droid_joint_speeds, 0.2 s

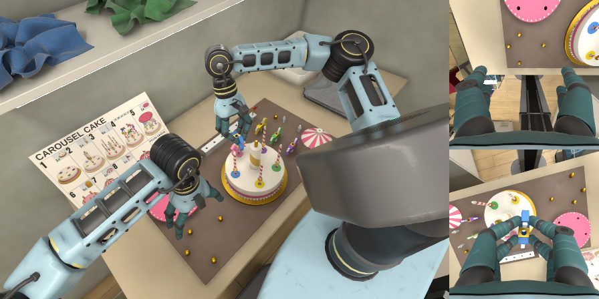R joints 115 40 -104 94 -55 99 157, 424 -156 1140, -30 5 -95, 22 98 -2, 7, tips 18 -10 131, 19 13 131, -19 13 131, -19 -16 131. L joints 103 37 -85 124 -74 95 -2, 340 77 1118, 0 0 -100, 0 -100 0, 112, tips 19 66 131, 19 -66 131, -19 -66 131, -19 66 131. Torso joints 760. Base. Camera 97 168 1664, 47 -39 -79, -69 -72 -6

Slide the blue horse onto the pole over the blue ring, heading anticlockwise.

[-0.16, -0.10, -0.06, 0.10, -0.08, -0.34, 0.29, 1.00, 0.000, 0.000, 0.000, 0.000, 0.000, 0.000, 0.000, 0.000, 0.000, 0.000, 0.000, 0.000, 0.00, -0.01, 0.00, 0.00, 0.00, 0.00, 0.00, 0.00, 0.000, 0.000, 0.000, 0.000, 0.000, 0.000, 0.000, 0.000, 0.000, 0.000, 0.000, 0.000, 0.000, 0.000, 0.000, 0.00]
